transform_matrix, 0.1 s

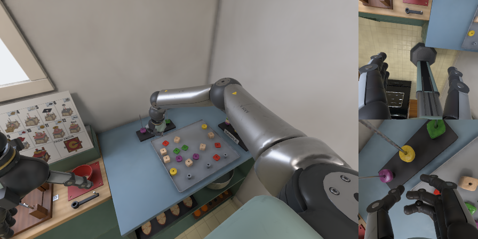R 721 -257 75, 36 -7 -93, -59 -79 -17, 7, tips 0 -39 145, 23 13 147, 0 -15 123, -23 -20 110. L 389 134 365, 0 0 -100, 0 -100 0, 126, tips 0 76 145, 23 -74 147, 0 -74 147, -23 -74 147. Base. Head -32 42. Camera 128 -44 728, 63 -39 -67, -53 -85 0
right matrix: 0.723 -0.587 0.364 0.721 -0.609 -0.791 -0.065 -0.257 0.326 -0.174 -0.929 0.075; gripper: 0.007; thumb: 0.000 -0.039 0.145; index: 0.023 0.013 0.147; middle: 0.000 -0.015 0.123; ring: -0.023 -0.020 0.110
left matrix: 1.000 0.001 -0.002 0.389 0.001 -1.000 -0.001 0.134 -0.002 0.001 -1.000 0.365; gripper: 0.126; thumb: 0.000 0.076 0.145; index: 0.023 -0.074 0.147; middle: 0.000 -0.074 0.147; ring: -0.023 -0.074 0.147
base: 0.000 0.000 0.000
head: -0.554 0.728

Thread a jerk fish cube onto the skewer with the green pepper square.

right matrix: 0.725 -0.588 0.359 0.692 -0.610 -0.790 -0.063 -0.301 0.321 -0.173 -0.931 0.077; gripper: 0.006
left matrix: 1.000 0.001 -0.002 0.389 0.001 -1.000 0.001 0.133 -0.002 -0.001 -1.000 0.365
